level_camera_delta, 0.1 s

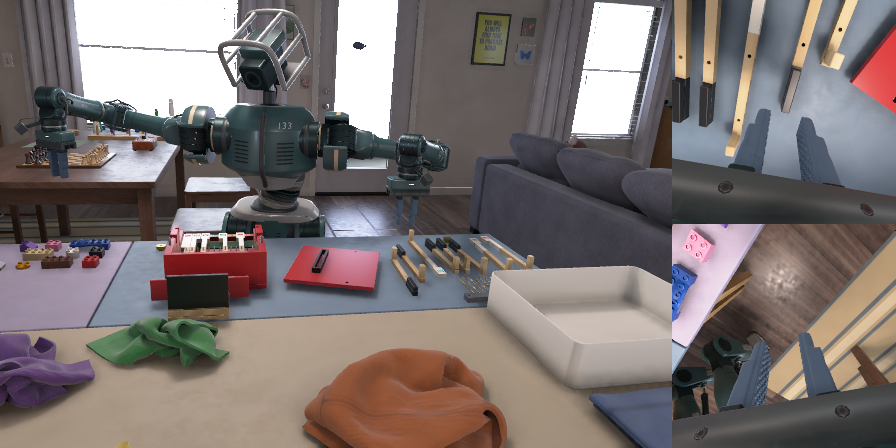R -776 331 1435, 1 100 0, -89 0 47, 28. L 210 406 1358, -1 100 -2, -98 -1 -20, 27. Base. Camera 507, 1 30 95, 100 -4 0

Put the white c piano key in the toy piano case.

R500500500500500500500 L566506516501500499500 B500500500
